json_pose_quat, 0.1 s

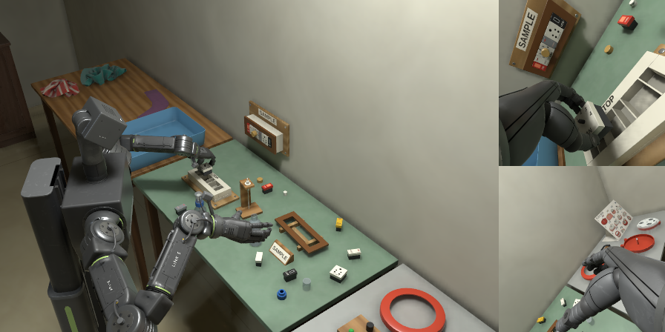R 494 -212 405, 58 72 -37, 75 -65 -9, 81, tips 13 -10 103, 18 89 104, 3 90 105, -11 90 102, -24 88 86. L 380 533 104, -8 30 -95, -89 -45 -7, 40, tips 13 -12 104, 20 -64 105, 6 -65 105, -9 -35 47, -18 -35 42. Base. Camera 365 -1383 1378, 9 83 -56, 99 -13 -4
{"right": {"position": [0.494, -0.212, 0.405], "rotation": [0.265, -0.763, -0.320, -0.495], "gripper": 0.081, "thumb": [0.013, -0.010, 0.103], "index": [0.018, 0.089, 0.104], "middle": [0.003, 0.090, 0.105], "ring": [-0.011, 0.090, 0.102], "little": [-0.024, 0.088, 0.086]}, "left": {"position": [0.380, 0.533, 0.104], "rotation": [0.110, -0.845, 0.511, 0.111], "gripper": 0.040, "thumb": [0.013, -0.012, 0.104], "index": [0.020, -0.064, 0.105], "middle": [0.006, -0.065, 0.105], "ring": [-0.009, -0.035, 0.047], "little": [-0.018, -0.035, 0.042]}, "base": [0.000, 0.000, 0.000]}

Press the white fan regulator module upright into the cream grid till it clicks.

{"right": {"position": [0.494, -0.213, 0.405]}, "left": {"position": [0.379, 0.533, 0.100], "rotation": [0.109, -0.845, 0.511, 0.112], "gripper": 0.025, "thumb": [0.015, -0.035, 0.099], "index": [0.019, -0.052, 0.103], "middle": [0.005, -0.053, 0.102], "ring": [-0.009, -0.036, 0.047], "little": [-0.018, -0.034, 0.043]}}
